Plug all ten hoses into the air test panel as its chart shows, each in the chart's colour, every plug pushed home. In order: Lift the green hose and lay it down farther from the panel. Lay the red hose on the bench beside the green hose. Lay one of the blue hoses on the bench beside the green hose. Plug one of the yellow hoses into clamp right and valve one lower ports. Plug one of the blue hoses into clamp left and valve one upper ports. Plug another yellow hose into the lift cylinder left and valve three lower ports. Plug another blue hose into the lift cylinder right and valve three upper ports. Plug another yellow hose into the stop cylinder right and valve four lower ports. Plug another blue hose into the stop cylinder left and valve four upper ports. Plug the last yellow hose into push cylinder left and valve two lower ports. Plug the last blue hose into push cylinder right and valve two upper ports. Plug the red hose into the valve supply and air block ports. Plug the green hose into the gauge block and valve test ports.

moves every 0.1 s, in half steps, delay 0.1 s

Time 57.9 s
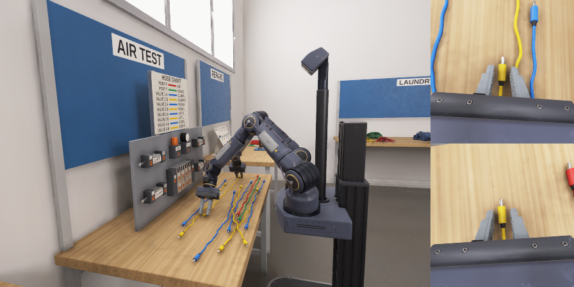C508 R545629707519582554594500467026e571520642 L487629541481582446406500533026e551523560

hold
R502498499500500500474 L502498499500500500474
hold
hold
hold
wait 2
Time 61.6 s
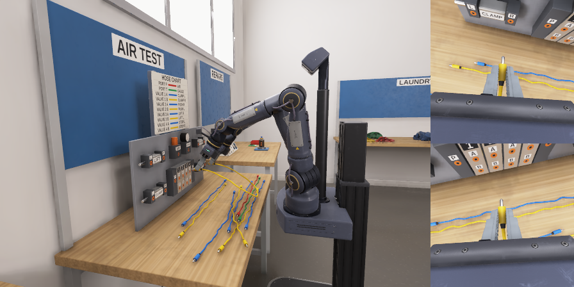C508 R495576581448582522538499593012e588499610 L480572536444582512520499598012e578494495

R433574477498484501500 L448560515498514501500
R435582499 L444570517501506502500
R439584513499498503500 L443570518
R442582521 L443568518
R440576522 L443564518500500500500
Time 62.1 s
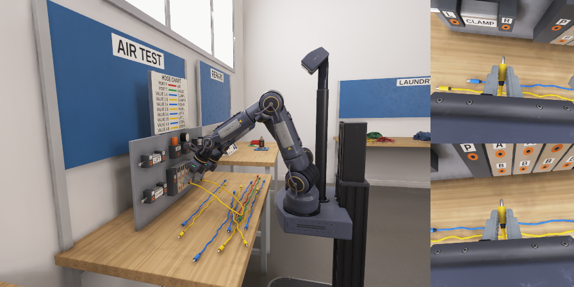C508 R475600578445582516528500596012e567513603 L463592541445582517528499596012e557500509

R443554522 L445546518
R449534521 L450528518
R470512512 L472510511
R493502504
hold
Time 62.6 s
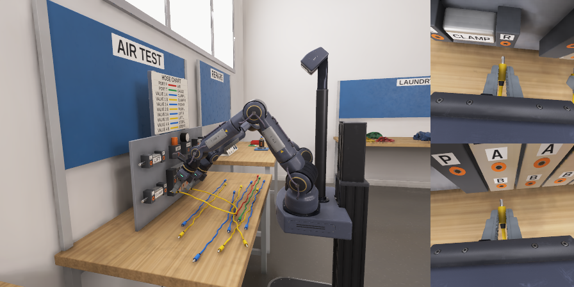C508 R464608582445582516528500596012e558522602 L452599544445582517528499596012e546506514

hold
hold
hold
R502498503 L501498502
L502498503
hold
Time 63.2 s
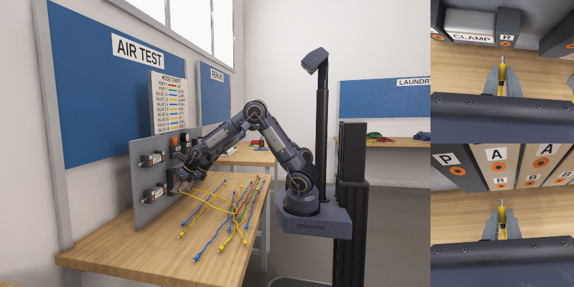C508 R464608582445582516528500596012e559521602 L452599544445582517528499596012e546506514

hold
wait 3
R493500504 L493496504
R484502508501500497500 L484496508498502501500
R480502510 L479498509
R481500507 L481498507
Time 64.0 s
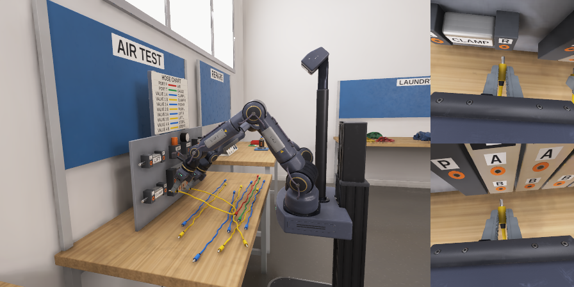C508 R462608583446582516528500596012e557523603 L451599545445582517529500596012e545507515

R484498505 L485498507
R484498505 L485498507
R483498506 L484496505
R483498506 L483498506
R479498509499500503500 L477498508
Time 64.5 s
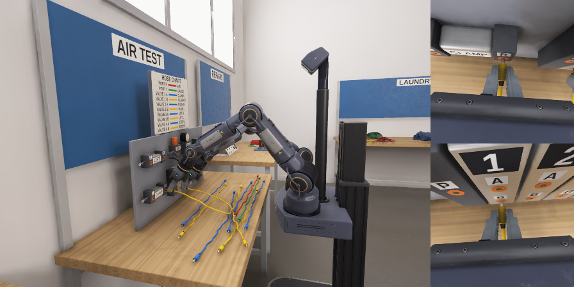C508 R458609584446583517528499596012e554527604 L446599547446582516529500596012e542510516

R477500508 L477498508
R477500508 L477498508
L477498508
R495498503 L492496503
R501498502 L499498503
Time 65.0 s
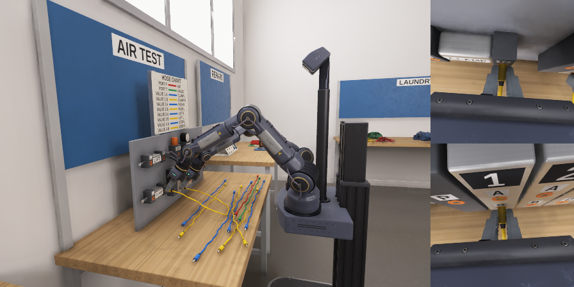C508 R455609585447583516529500596012e553529604 L444599547447583516529500596012e539512517

R506498501 L503496501
R506498501 L503496501
L503496501
hold
hold
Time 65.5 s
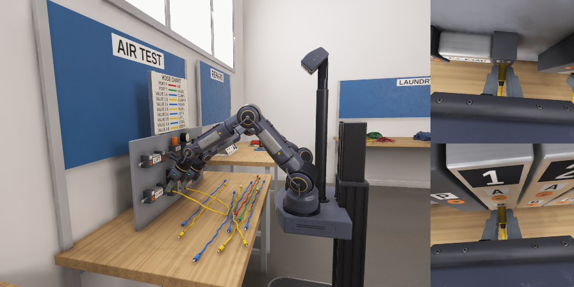C508 R455609585445582516528500596012e553528604 L444599547446582517529500596012e540511516

R504498500500500500514 L503496501500498500514
hold
hold
hold
hold
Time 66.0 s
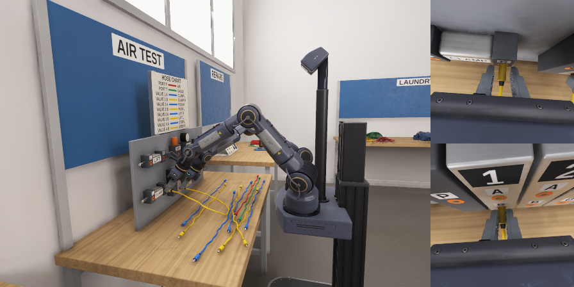C508 R455609585445582516528500596012e554528604 L444599547446582516528500596026e540510517

hold
hold
hold
R512486500 L512486500
R528462496500502500500 L529462493
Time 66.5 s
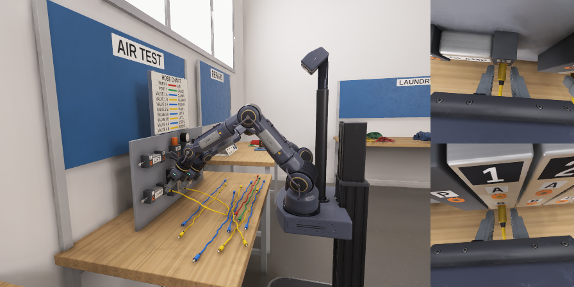C508 R456609585446582516528500596026e554528604 L444599547446582516528500596026e541510517

R547442503500506500500e535456513 L550446485499496503500
R565438523500514500500 L568448473498486501500
R571448544500524500500 L579458468500476500500
R575456561500530500500 L587468461500470500500
R574468571500534500500 L586480459500466500500
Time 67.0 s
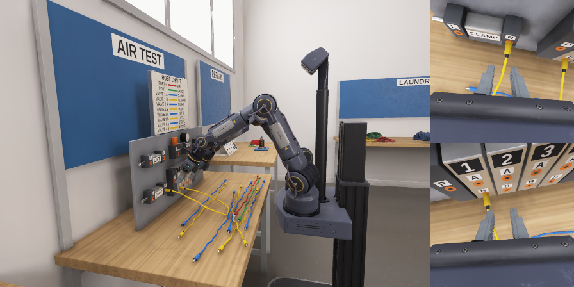C508 R471595591448582523541500591026e565515606 L460587540443582509516500599026e556500514

R572474579502536499500 L581486460499464498500
R566482581502536499500 L572492461499464498500
R560488583500538500500 L568496461500462500500
R553496582500538500500 L558502465498462501500
R547504584500536500500 L550508468497462499500
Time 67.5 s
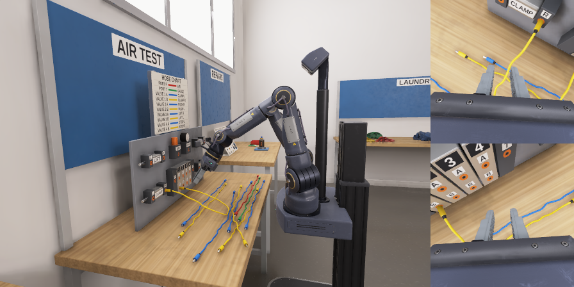C508 R490590614460582541571500570026e579504612 L481585529444582488479500598026e578493520

R541512586501536497500 L541512471499464498500
R536516586502536499500 L537516472500464500500
R535520587500536500500 L532518472500464500500
R532524587500536500500e491508523 L529518474498464501500
R530526588500536500500 L530522473498464501500
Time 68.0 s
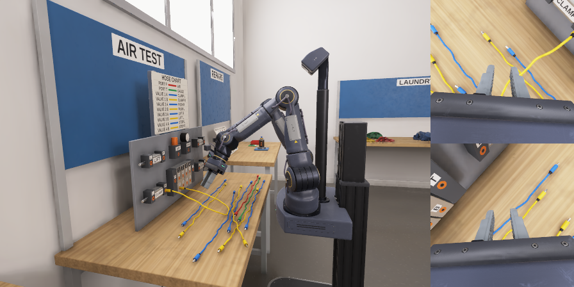C508 R499594635474582551589500545026e580504615 L490589522450582472451500587026e582494530

R530526588500536500500 L530522473500464500500
R531524585500536500500 L529522474500464500500
R531522585502536499500 L530522473500462500500
R532522587503536501500 L531522475500464500500
R532524587501536502500 L531522475500464500500
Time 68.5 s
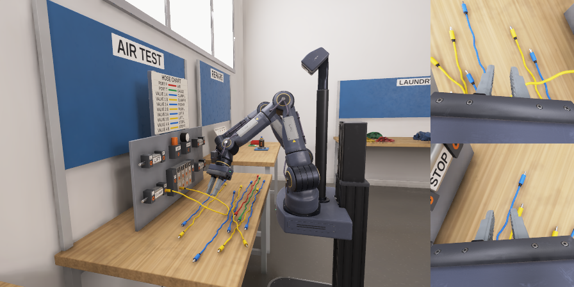C508 R507601659493582557599499512026e576507620 L498595514463582456424500565026e582499543

R530524583500536500500 L530520476500464500500
R531524582500536500500 L530520476500464500500
R528528577500534500500 L529532479500466500500
R529534574500532500500 L528550480502468499500
R520540554501522502500 L521568484502478499500
